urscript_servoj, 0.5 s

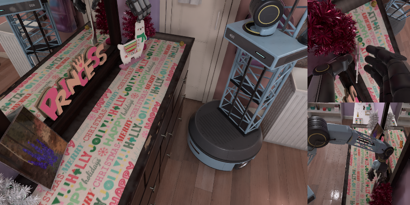R joints 34 29 7 94 -15 69 -129, 595 -359 286, -24 -8 -97, -31 95 0, 32, tips 0 -28 176, 30 27 178, 0 27 178, -30 27 178. Torso joints 604. Camera 1032 700 779, -31 -62 -72, -89 45 0
servoj([0.5968, 0.4975, 0.1162, 1.6368, -0.2552, 1.1976, -2.2563])
rq_move(202)
set_thumb([0.000, -0.028, 0.176])
set_index([0.030, 0.027, 0.178])
set_middle([0.000, 0.027, 0.178])
set_ring([-0.030, 0.027, 0.178])
set_torso([0.604])

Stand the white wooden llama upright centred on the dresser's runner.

servoj([0.5948, 0.5450, 0.1104, 1.6756, -0.2684, 1.1133, -2.2358])
rq_move(228)
set_thumb([0.000, -0.020, 0.176])
set_index([0.030, 0.018, 0.178])
set_middle([0.000, 0.018, 0.178])
set_ring([-0.030, 0.018, 0.178])
